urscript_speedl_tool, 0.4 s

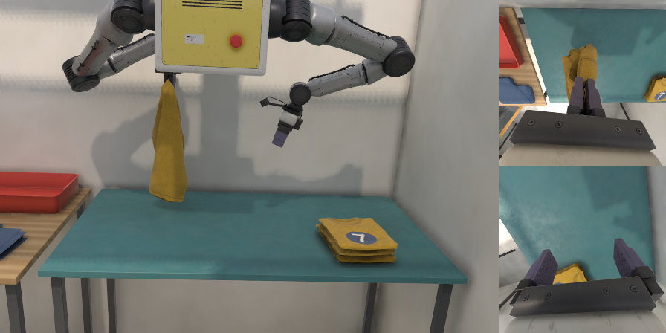R 121 358 1543, -34 94 4, 13 0 99, 94. L -280 209 1662, 1 100 8, 99 1 -13, 6. Base. Camera 668, 1 29 96, 100 -5 0

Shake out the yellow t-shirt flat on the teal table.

speedl(in_tool([0.000, 0.000, -0.001, 0.00, 0.00, 0.00]), a=5) # right
rq_move(0) # right
speedl(in_tool([0.001, 0.001, -0.001, 0.00, 0.00, 0.00]), a=5) # left
rq_move(236) # left
set_base([0.000, 0.000, 0.000])
